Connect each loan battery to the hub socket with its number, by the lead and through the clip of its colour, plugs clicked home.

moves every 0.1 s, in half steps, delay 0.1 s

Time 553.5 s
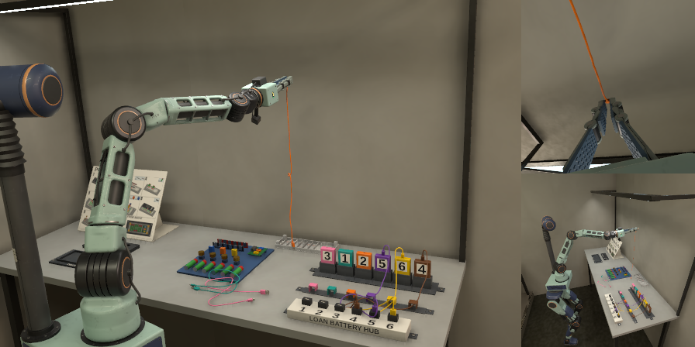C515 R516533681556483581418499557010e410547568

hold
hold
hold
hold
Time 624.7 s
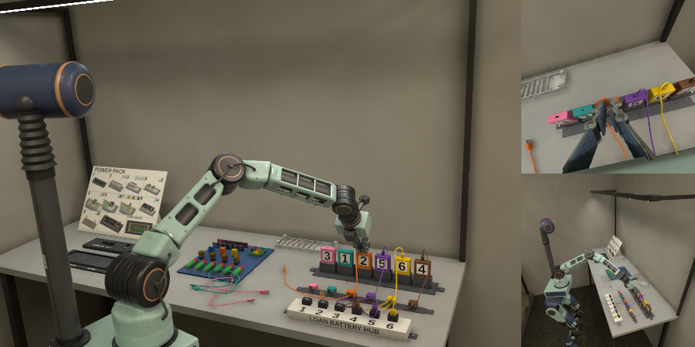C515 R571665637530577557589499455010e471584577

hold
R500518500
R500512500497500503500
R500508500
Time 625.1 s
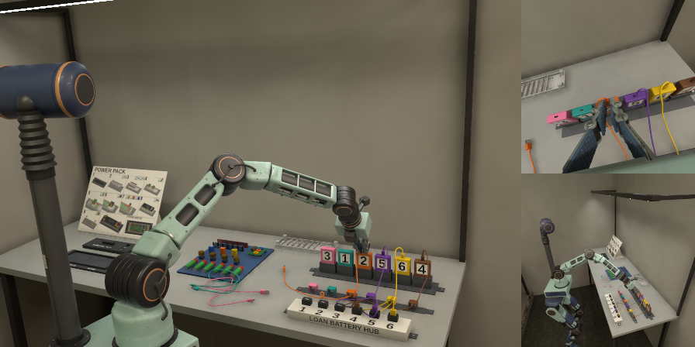C515 R571666637529577557589499455010e471584577

R500504500499500502500
R500504500
hold
hold
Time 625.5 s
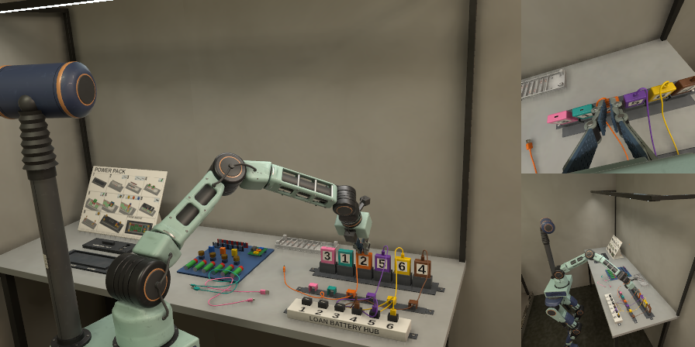C515 R571666637529577557589500455010e471584577

hold
hold
hold
hold
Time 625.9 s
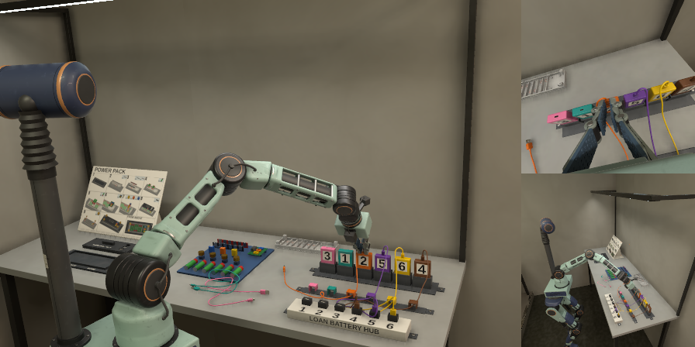C515 R571666637529577557589500455010e471584577

R500504500500500500512
hold
hold
hold
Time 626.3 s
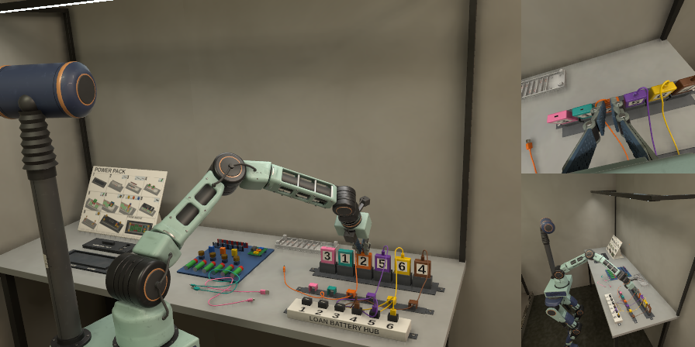C515 R571666637529577557589500455022e471584577

R500496497
R498490493
R493480486
R489468477
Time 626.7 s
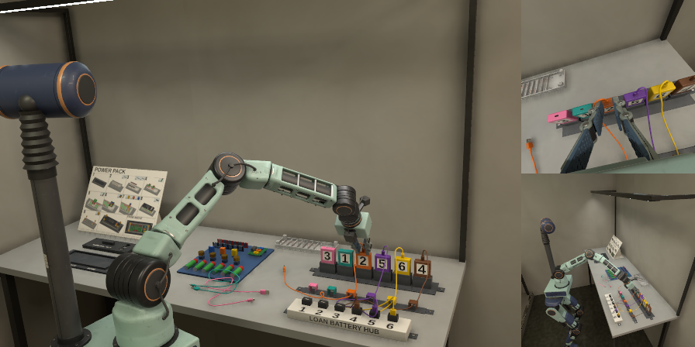C515 R570665636529577557589500455022e470581576

R485454471
R485446471
R486446477503502500494
R482448484510508498500
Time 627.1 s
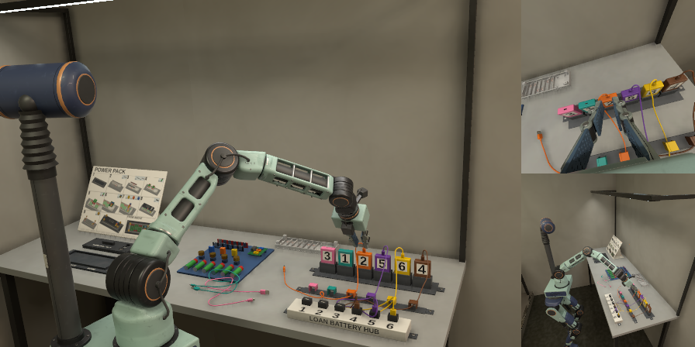C515 R567655630529577557589500455022e465572573

R477454496521518494500
R468468506538530490500
R464486511543536490500
R464498511539540495500
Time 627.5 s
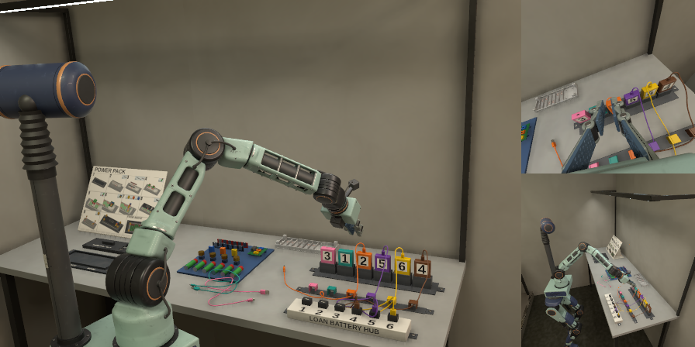C515 R561646630543562566580507441016e455560567

R466502515534540498500e437502533
R467500516533544499500e416522557
R466494521536550502500e399532561
R463492524536558508500e386538557
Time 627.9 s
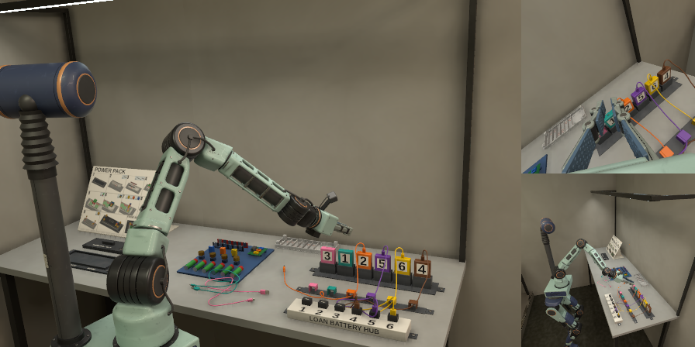C515 R553647633565544562558525422016e437563577

R460492524534564516500e379546551
R459494525533564523500
R457498528532564530500
R458502530528560538500
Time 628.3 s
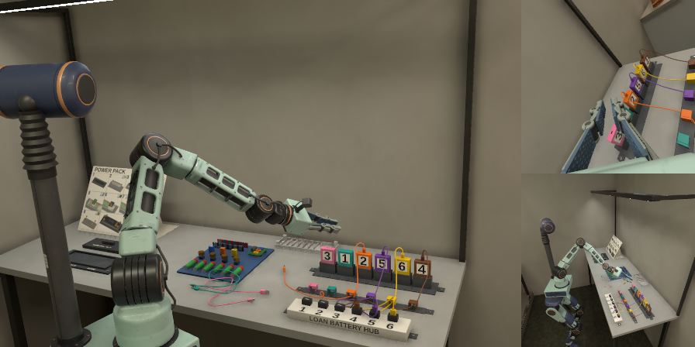C515 R544646637582543538513550415016e413573586

R457506531527554542500e464540519
R459510525526550546500e502514510
R462514520527546551500
R467516516530542553500
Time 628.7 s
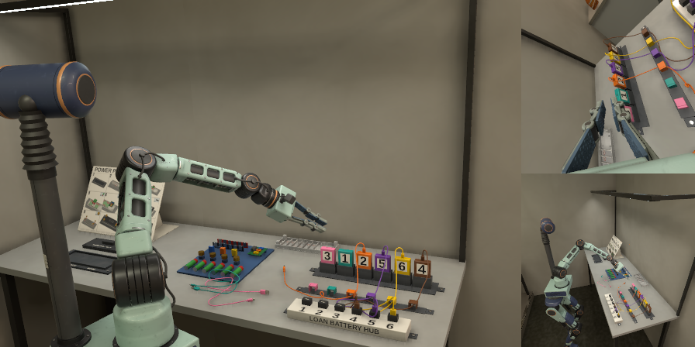C515 R534647644575564516461562431016e412577588

R470516513530536553500
R470516511532530555500
R469518508536526556500
R471524506543524557500
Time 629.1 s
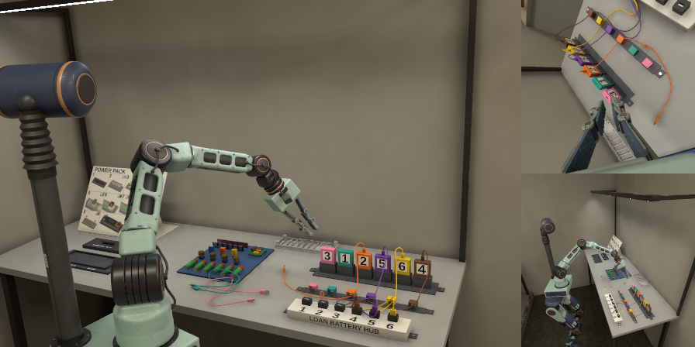C515 R527651647548586517423551461016e426570584

R470530503548522555500
R470538501552520553500
R467544498556518549500e578462444
R463552497554518542500
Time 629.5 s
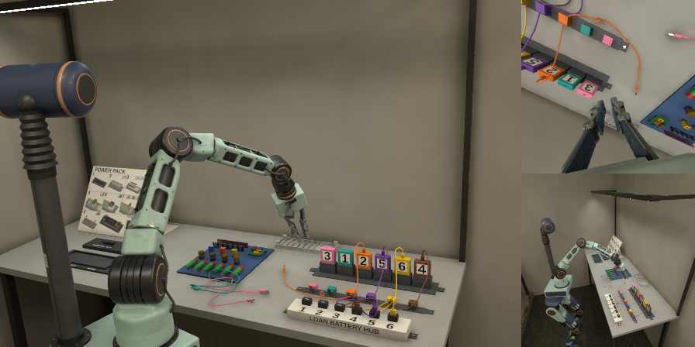C515 R520658648516588545403523489016e442560573

R460558497549516532500
R459562498538512523500
R457566500525508514500
R459560501512504508500
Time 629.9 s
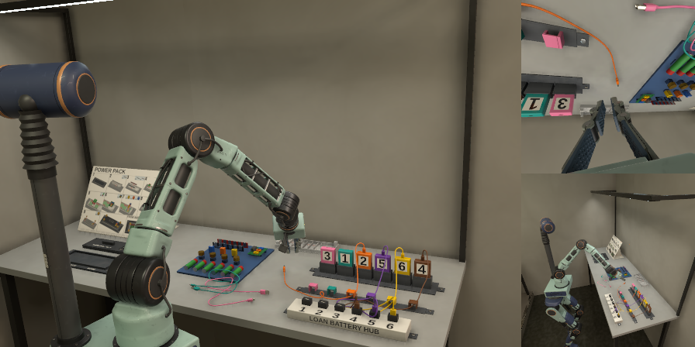C515 R511670648505570571400502504016e454561568

R470540503505502504500
R484520500
R494508498
R498502499
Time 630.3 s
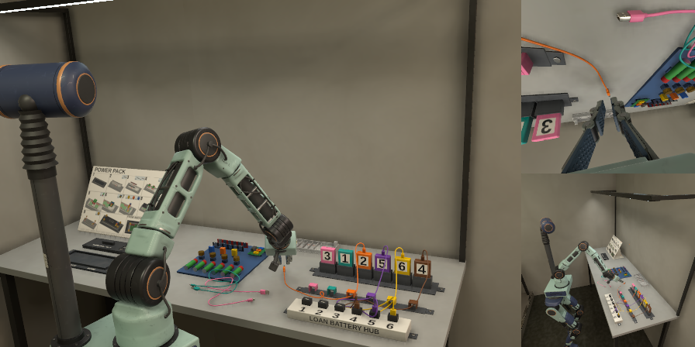C515 R506678649504568574400500506016e455563570

hold
hold
hold
hold
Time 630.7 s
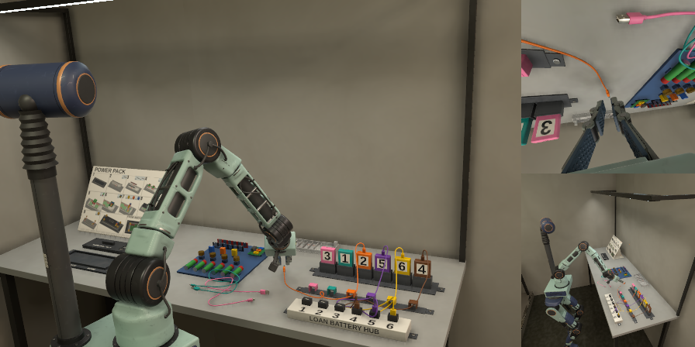C515 R506678649504568573400500506016e455563570

hold
hold
hold
hold
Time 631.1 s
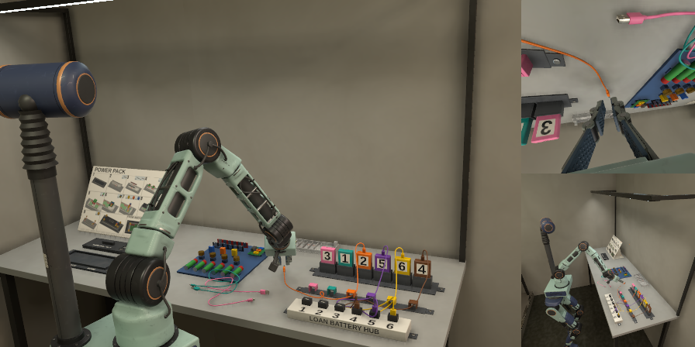C515 R506678649504568573400500506016e455563570

hold
hold
hold
hold
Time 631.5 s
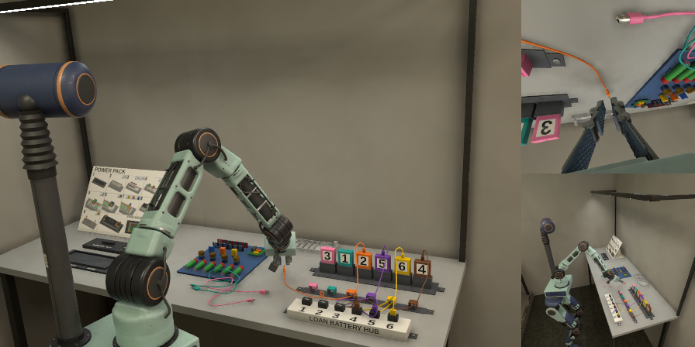C515 R506678649504568573400500506016e455563570

hold
hold
hold
hold
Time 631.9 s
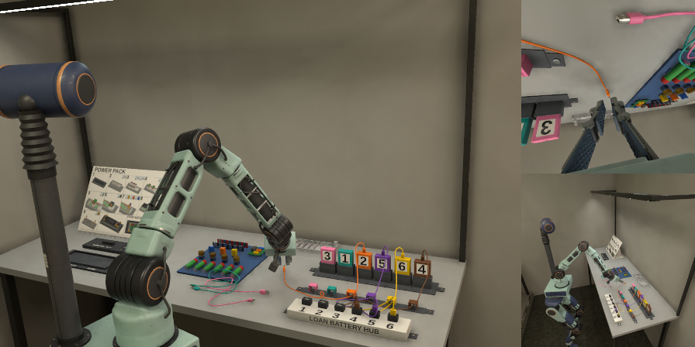C515 R506678649504568573400500506016e455563570

hold
hold
hold
hold
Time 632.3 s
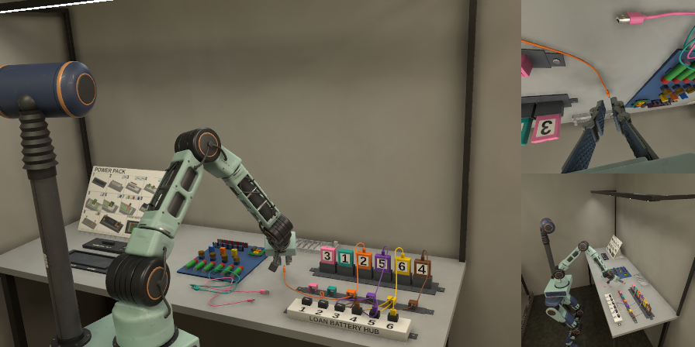C515 R506678649504568573400500506016e455563570

hold
hold
hold
hold
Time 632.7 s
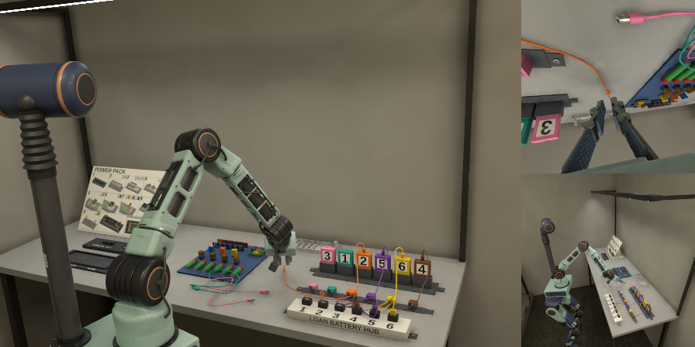C515 R506678649504568573400500506016e455563570

hold
hold
hold
hold
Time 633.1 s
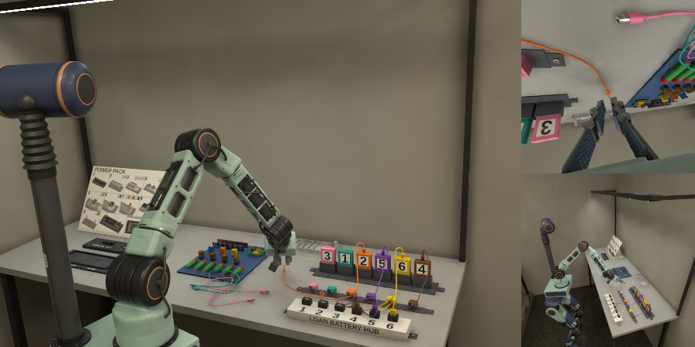C515 R506678649504568573400500506016e455563570

hold
hold
hold
hold
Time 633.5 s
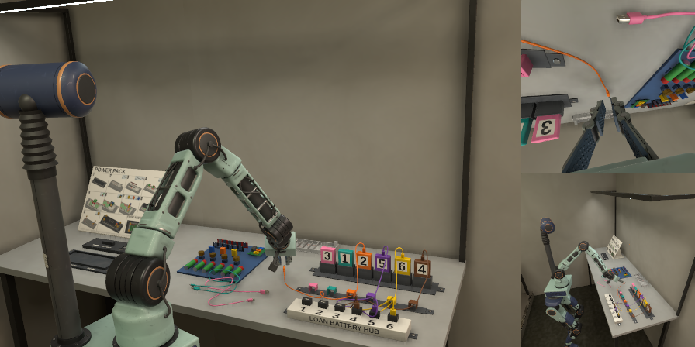C515 R506678649504568573400500506016e455563570

hold
hold
hold
hold
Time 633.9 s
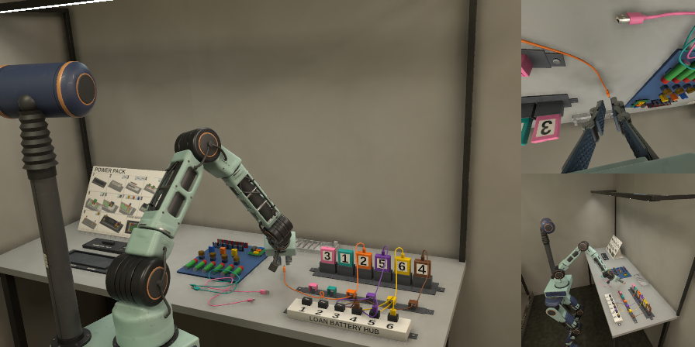C515 R506678649504568573400500506016e455563570

hold
hold
hold
hold
